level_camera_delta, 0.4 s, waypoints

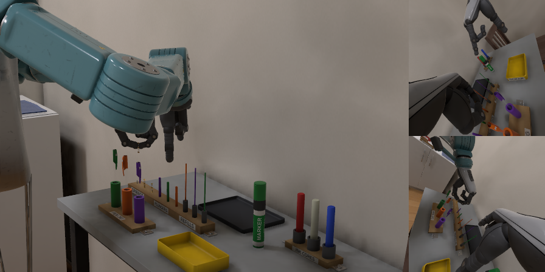R -57 377 1338, 2 99 10, 15 -10 98, 72, tips 15 -12 123, 15 106 124, 7 44 74. L -144 432 1494, 10 99 -2, -98 11 16, 0, tips 17 -37 106, 19 -52 107, 7 -44 66. Base. Camera 1384, 0 26 97, 100 -1 0

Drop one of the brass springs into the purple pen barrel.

R500500500500500500500t500500500i500500499m500500500 L504504462t500498499i500502499m500500500 B500500500
